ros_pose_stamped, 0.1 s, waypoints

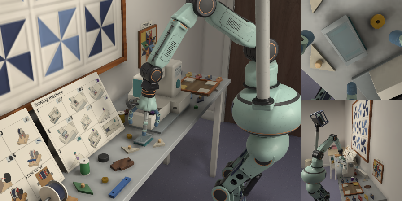R 370 406 72, 12 5 -99, 48 -88 1, 115, tips 0 -66 146, 56 32 147, -57 33 147. Base. Camera -307 1694 817, 41 -82 -39, -89 -45 0
pose: {position: {x: 0.3703, y: 0.4060, z: 0.0720}, orientation: {x: -0.967, y: -0.248, z: -0.063, w: 0.012}}
gripper: {position: 0.1148}
thumb: {thumb_x: 0.0000, thumb_y: -0.0656, thumb_z: 0.1464}
index: {index_x: 0.0565, index_y: 0.0324, index_z: 0.1466}
middle: {middle_x: -0.0567, middle_y: 0.0327, middle_z: 0.1470}
base: {forward: 0.0000, left: 0.0000, turn_left: 0.000}

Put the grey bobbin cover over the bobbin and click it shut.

pose: {position: {x: 0.3793, y: 0.4117, z: 0.0617}, orientation: {x: -0.968, y: -0.243, z: -0.066, w: -0.022}}
gripper: {position: 0.1153}
thumb: {thumb_x: 0.0000, thumb_y: -0.0658, thumb_z: 0.1471}
index: {index_x: 0.0568, index_y: 0.0325, index_z: 0.1465}
middle: {middle_x: -0.0570, middle_y: 0.0328, middle_z: 0.1470}
base: {forward: -0.0003, left: -0.0004, turn_left: 0.000}
